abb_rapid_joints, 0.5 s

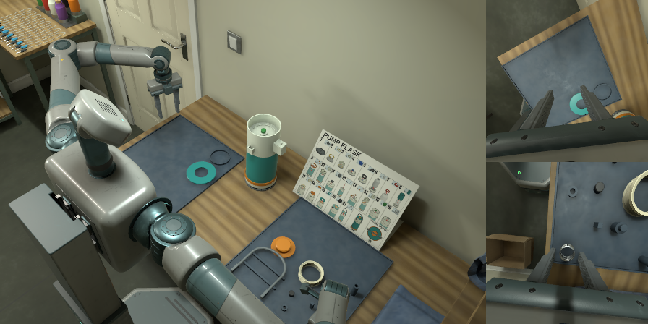R joints 80 96 -115 115 75 -59 -65, 329 -584 48, -1 0 -100, 100 -3 -1, 54. L joints 103 64 -104 112 94 -86 119, 540 385 257, 0 0 -100, 95 -31 0, 64. Torso joints 784. Base. Camera -221 -744 1393, 50 46 -73, 69 -72 1
T_ROB_R: MoveAbsJ [80.4,95.6,-114.6,115.2,74.9,-59.3,-64.7], vmax, fine, tool0;
T_ROB_R: g_MoveTo 53.8;
T_ROB_L: MoveAbsJ [102.5,63.7,-103.5,111.7,94.2,-85.8,119.3], vmax, fine, tool0;
T_ROB_L: g_MoveTo 64.0;
Set_torso [784.1];
Set_base [0.0,0.0,0.0];

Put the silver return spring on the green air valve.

T_ROB_R: MoveAbsJ [78.8,94.3,-115.8,114.0,73.8,-56.4,-63.8], vmax, fine, tool0;
T_ROB_L: MoveAbsJ [102.5,63.8,-103.5,111.8,94.2,-85.8,119.3], vmax, fine, tool0;
